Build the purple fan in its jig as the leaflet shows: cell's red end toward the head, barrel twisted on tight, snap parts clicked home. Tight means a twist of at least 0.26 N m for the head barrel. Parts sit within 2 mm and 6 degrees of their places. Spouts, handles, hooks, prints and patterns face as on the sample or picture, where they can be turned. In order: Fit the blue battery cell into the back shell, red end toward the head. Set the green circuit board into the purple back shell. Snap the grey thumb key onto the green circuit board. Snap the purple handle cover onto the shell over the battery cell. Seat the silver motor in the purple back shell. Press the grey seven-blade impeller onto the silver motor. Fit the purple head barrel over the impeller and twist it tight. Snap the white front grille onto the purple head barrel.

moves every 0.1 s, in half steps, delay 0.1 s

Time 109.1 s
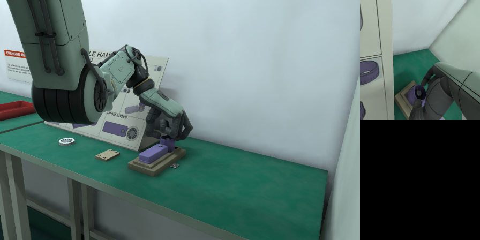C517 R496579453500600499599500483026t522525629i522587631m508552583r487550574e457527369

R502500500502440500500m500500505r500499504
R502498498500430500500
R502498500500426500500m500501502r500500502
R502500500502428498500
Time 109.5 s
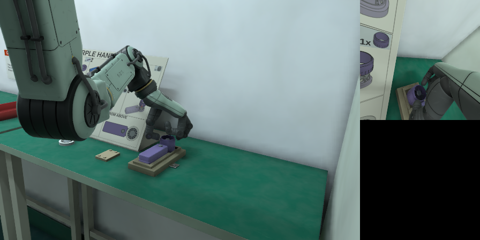C517 R496579453499600499597501524029t523523629i522590631m508552588r487548578e457530357

R504500501502434498500m500500501
R502500500502438500500
R502500502502442500500
R502500500502442500500
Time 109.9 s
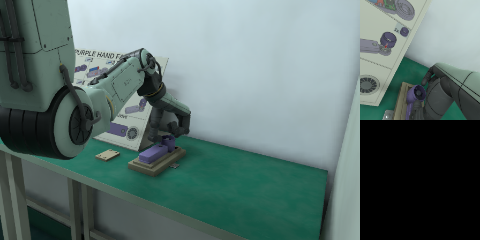C517 R496579454500600499572500569029t523523629i522590631m508552589r487549579e457532347

R502498502502444500500
R502500502502446500500
R502500502500444502500
R502500500500444502500
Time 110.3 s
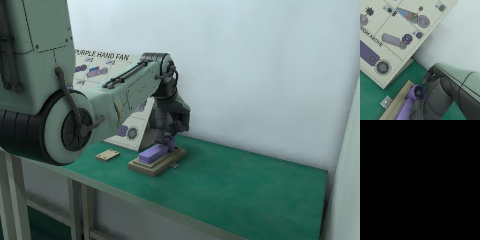C517 R497579454501600500537500593029t523523629i522590631m508552590r487549579e458532345

R502500502500444500500
R500500502500440500500
R500500502500436500500
R502500502500432500500
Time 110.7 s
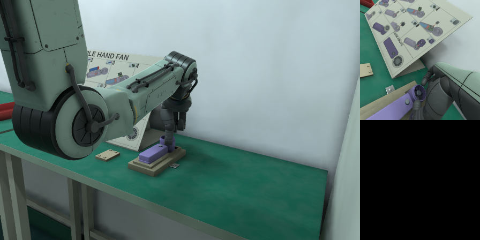C517 R497579454500600500493500600029t523523629i522590631m508552590r487549579e462531350

R502500502500440502500
R500500502498458502500
R500500500498474500500
hold
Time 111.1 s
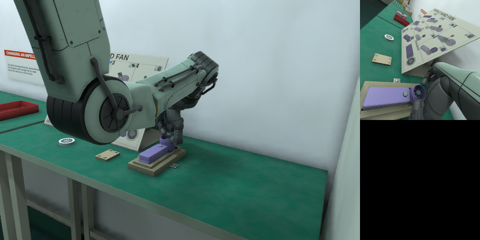C517 R497579455500600500452500588029t523523629i522590631m508552590r487549579e469529358

hold
hold
R500500500
Rt500503500i500497500
R500502500t500505500i500496500
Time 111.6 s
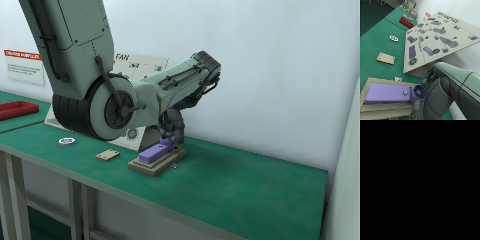C517 R497579455500600500448500586029t523523629i522590631m508552590r487549579e470528360

Ri500496500
Rt500504500i501495500
Rt500501499i501497499
Rt500511496i502488495m500500497r500500498
R500502500500506500500t501520493i503480491m500499496r500500496
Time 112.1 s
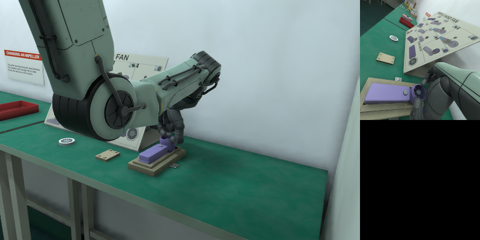C517 R497579455500600500448500586023t523527629i523586631m508552590r487549579e470528360

R500500500500516500500t502525491i504477489m500500496
R498500498500532500500t503526491i505475489m500500496r500500497
R500502498500552500500m500500496r500500497
R500502498502564500500t504526490i504475488m500500496r500500497
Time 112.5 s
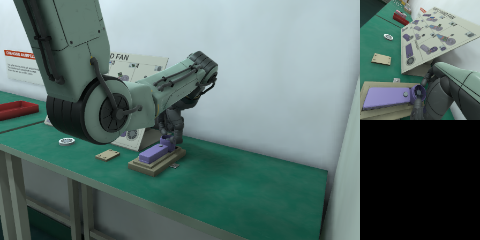C517 R497579455500600499460501592023t521527629i523585631m508552584r487549575e468529357

R498502498502564500500m500500496r500501497
R498502498500560500500m500500496r500501497
R498502498500558500500
R498502498500558498500m500501497r500501497
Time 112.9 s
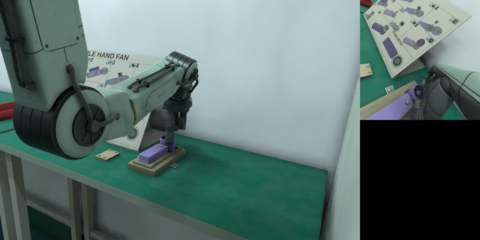C517 R497579454499600499511501599023t521527629i523585631m508552579r487550571e460532347

R498502498500558498500
R498502500500556500500
R498502500500556500500m500501499r500501499
R498502498500556498500
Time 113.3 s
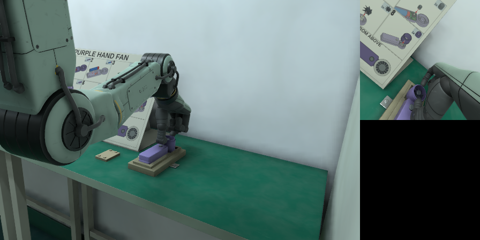C517 R497579454499600500547501588023t521527629i523585631m508553576r487551568e458532345

R498502498500556498500
R498502500500560500500
R498502500500564500500
R498502500498560500500
